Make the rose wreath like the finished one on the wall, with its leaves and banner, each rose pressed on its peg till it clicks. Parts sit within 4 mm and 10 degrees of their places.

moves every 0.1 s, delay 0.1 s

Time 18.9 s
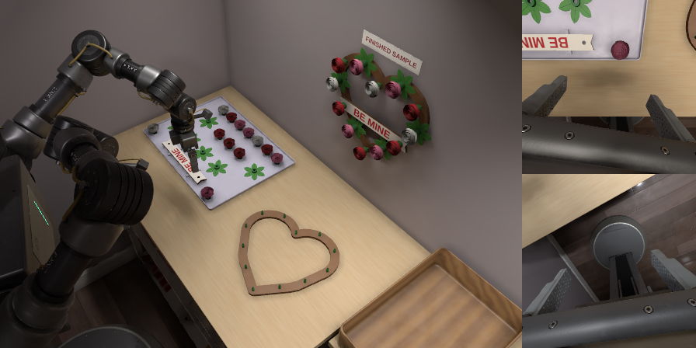C547 R407718428500600500539500408110e436637372 L437750506500600500540500408110e381664525

hold
R500498500 L500497500
R500491500e500491500 L500491500e500491500
R500483500e500482500 L500483499e500483500
R499475499e500476500 L500476499e500476500
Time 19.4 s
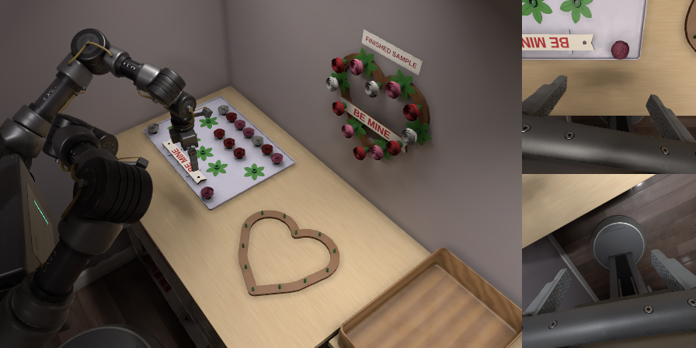C547 R407715428500600500539500408110e436636372 L437747506500600500540500408110e380663525

R499472499e498475498 L499472499e499475499
R500474500e498476498 L500473500e499476499
R500477500e499478499 L500477500e500478500
R500479500e501479500 L500480500e500479500
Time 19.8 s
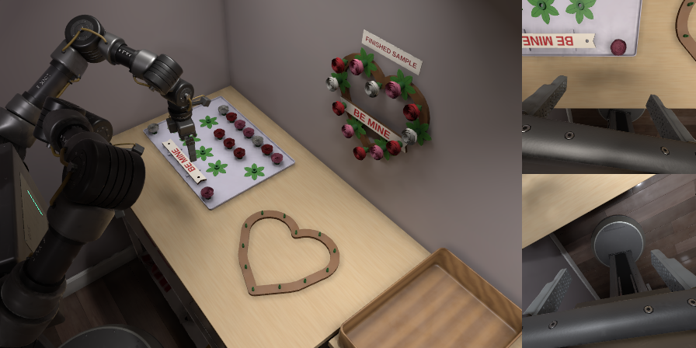C547 R406705428500600500539500408110e435626371 L437737506500600500540500408110e380653524

R500479500e501479501 L500480500e500479500
R500481500e501480501 L500480500e500479501
R500485500e502481502 L500484500e501482501
R500492499e503489502 L500491500e501489501
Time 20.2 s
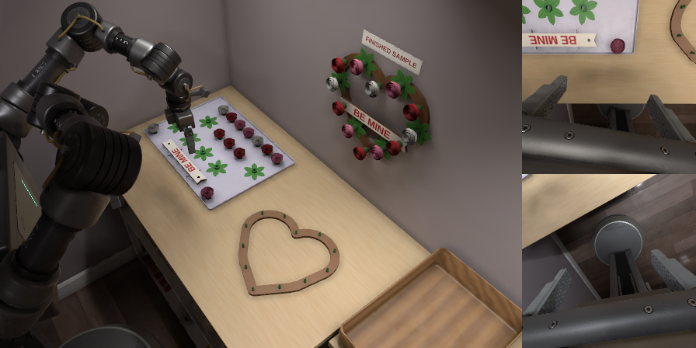C547 R407696428500600500539500408110e435618371 L437729506500600500540500408110e380644524

hold
hold
L500500500
hold
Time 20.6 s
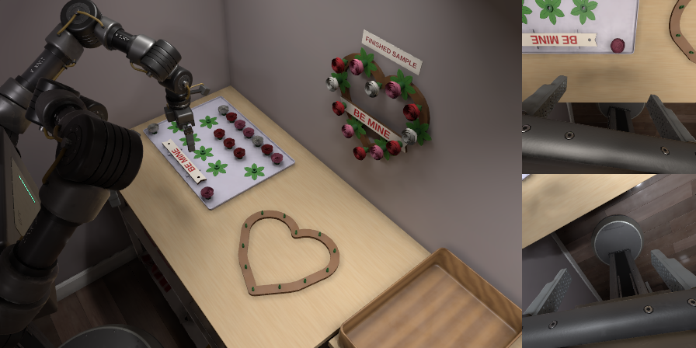C547 R407695428500600500539500408110e436615372 L437728506500600500540500408110e381642525

hold
B504500500
B515500500
R502500501 B530500500
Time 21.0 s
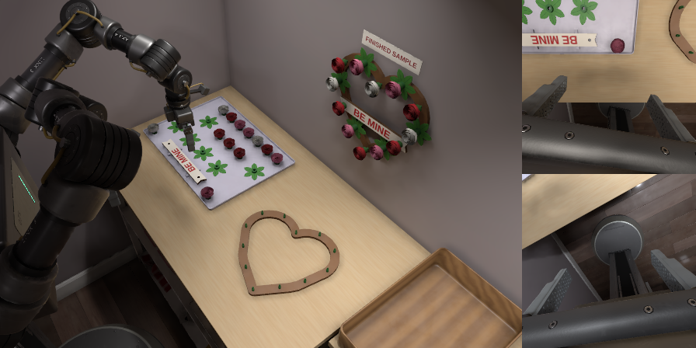C547 R407695428500600500539500408110e437615372 L438727506500600500540500408110e381642525

B540500500
B540500500
B530500500
hold
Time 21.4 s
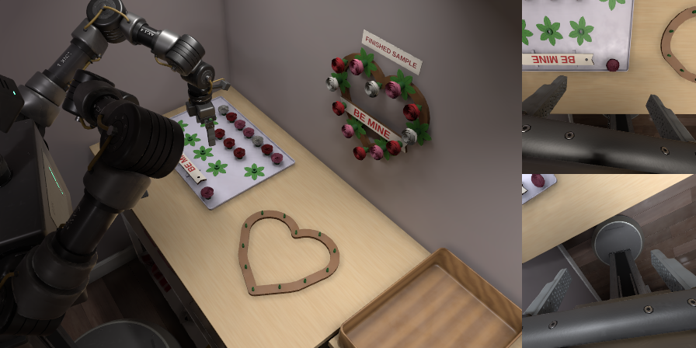C547 R424696435499600500539500408110e450615378 L454729513499600500540500408110e395642531

B502500494
B499500482
B499500467
L500499497 B498500455
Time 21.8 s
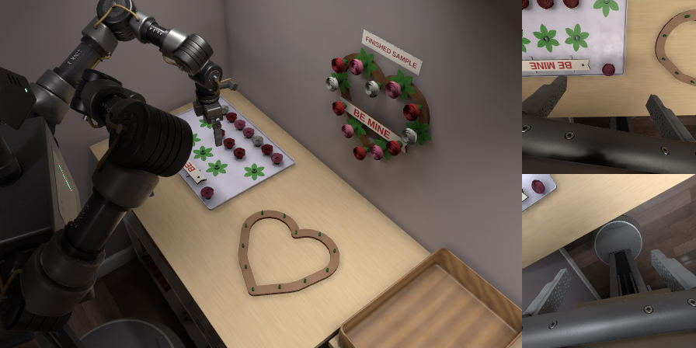C547 R424695433500600500536500407110e453614377 L457727510500600500536500407110e400641532

L510504499 B500500445
R512504502 B501500436
B501500430
B500500427
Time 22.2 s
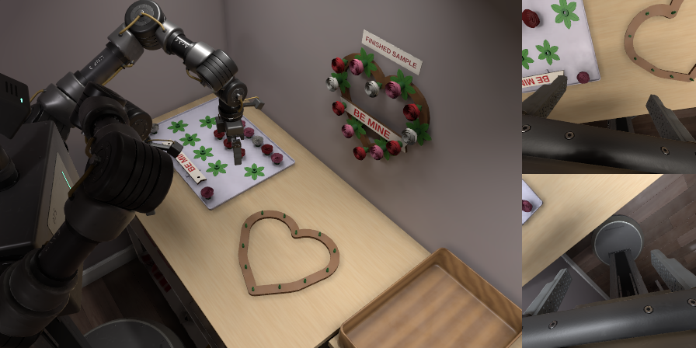C547 R432696420499600500519500402110e448615361 L478729490499600500519500402110e422642521

L494495497 B500500426
B499500426
R502500500 B500500430
B500500436
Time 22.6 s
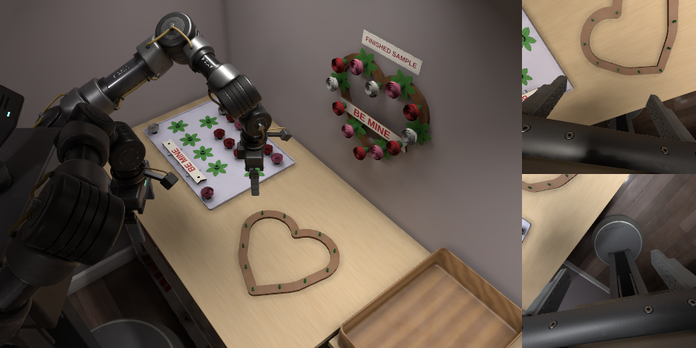C547 R432695401500600500497500400110e437615341 L493727459500600500497500400110e448642503

B500500443
L498499501 B500500454
B500500465
B500500478
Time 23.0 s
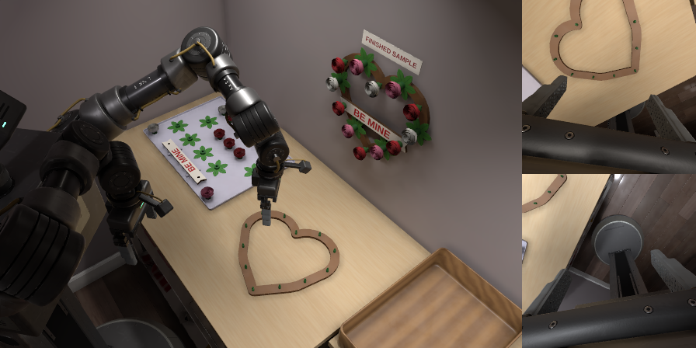C547 R432695388500600500480500402110e426615327 L502727436500600500481500402110e464642485

R501500502 L500500502
L501501504
L500500503
R499500501
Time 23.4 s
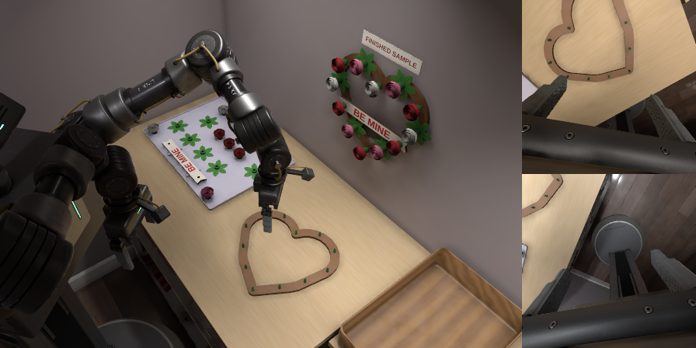C547 R432695387500600500478500402110e423615324 L503728433500600500479500402110e468642481

hold
hold
hold
hold
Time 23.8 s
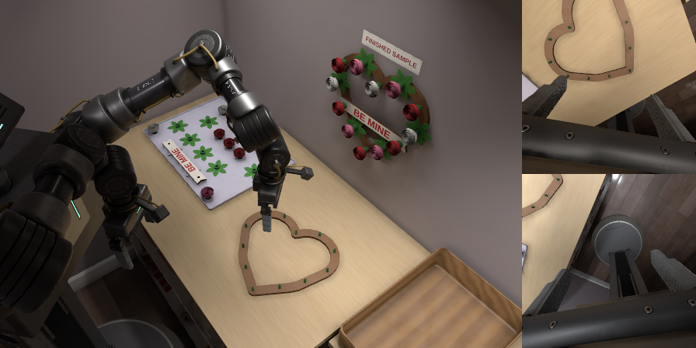C547 R432695387500600500478500402110e423615325 L502727433500600500479500402110e467642481

hold
hold
hold
L498511509500500500460
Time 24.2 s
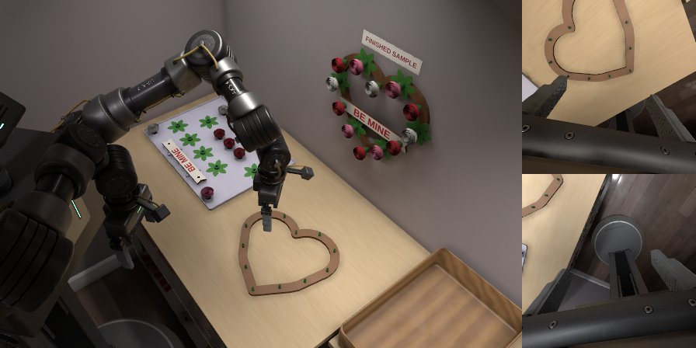C547 R432695387500600500478500402110e423615325 L502727433500600500479500402110e467642481

L497523519500499499460
L495535530500498498460
L495540535499498498460
L494542539499499498460
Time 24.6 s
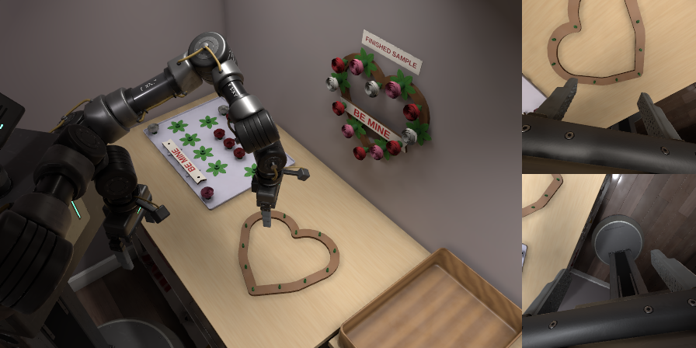C547 R432695387500600500478500402110e423615324 L501737441502600500480500402076e468647488

L493542539500499498465
L492541539500498498500
L493540540500498498500e489532536
L493539543500498498500
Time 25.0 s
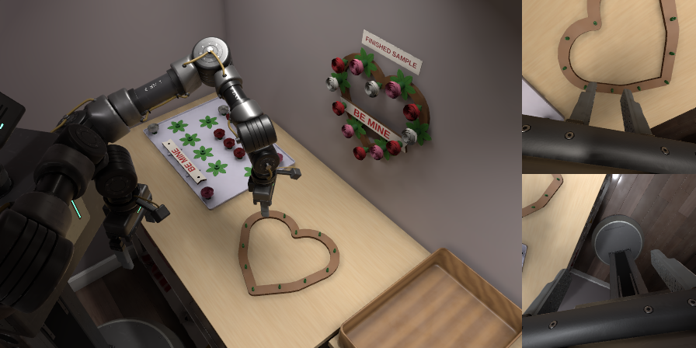C547 R432695387500600500478500402110e423615324 L499754457504600499482500402034e465658502

L493537544500498498500e482535538
L492534545499498498500e478530537
L492531547499498498500e475525535
L491523549500498497500e470522536
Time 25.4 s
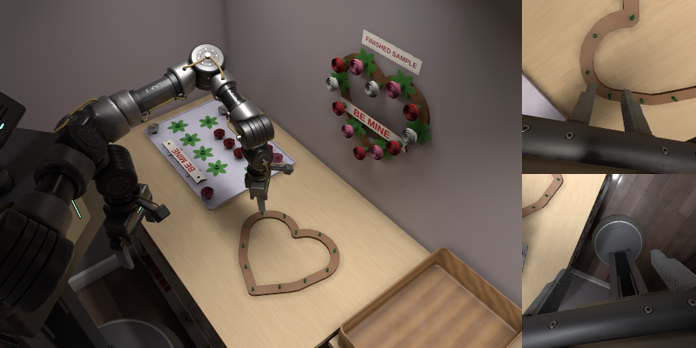C547 R432695387500600500478500402110e423615324 L496770475507600499485500401034e459672517

L491515552500498497500
L490507556500497497500
L491502556500497497500
L490500557500497497500
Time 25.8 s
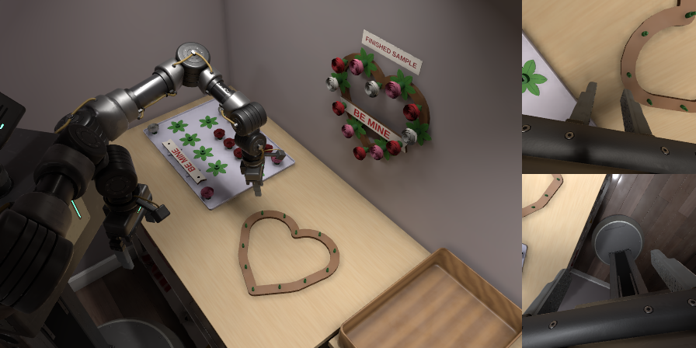C547 R432695387500600500478500402110e423615324 L492775497511599499488500401034e445679531

L490500556500498497500
L490501557500498497500
L491504555500498497500
L492509549500497497500
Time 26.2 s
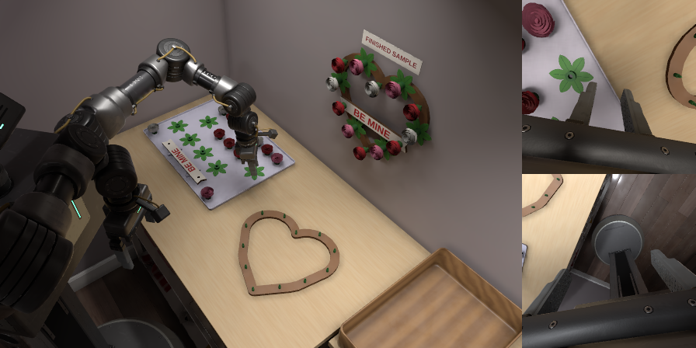C547 R432695387500600500478500402110e423615324 L488776520515599498491500400034e429681542

L493514541
L496516526
L499515513501499499500
L500510504
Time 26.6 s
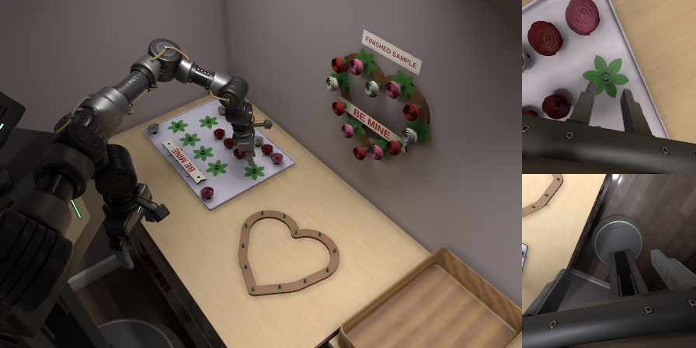C547 R432695387500600500478500402110e423615324 L486781535517599499494500400034e421684546

hold
hold
hold
hold
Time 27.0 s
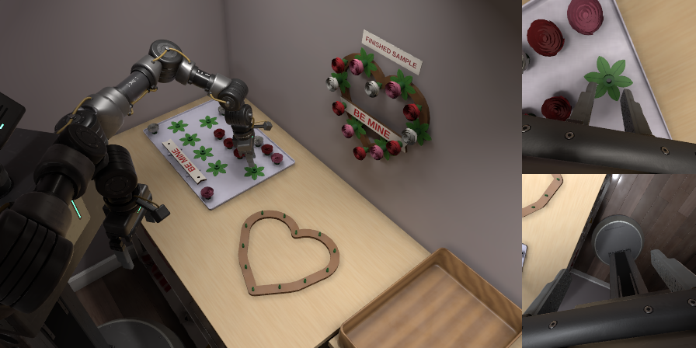C547 R432695387500600500478500402110e423615324 L486783535518598499494500400034e421685546

L503507499
L505516499
L505522499
L502523499
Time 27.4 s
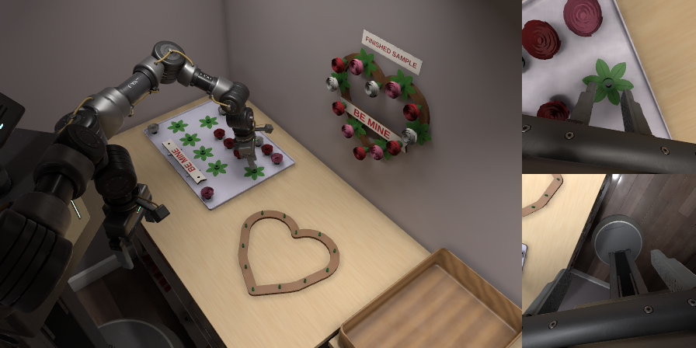C547 R432695387500600500478500402110e423615325 L487787535517598499494500400034e424685545

L501519500
L499513500
L500506500
hold
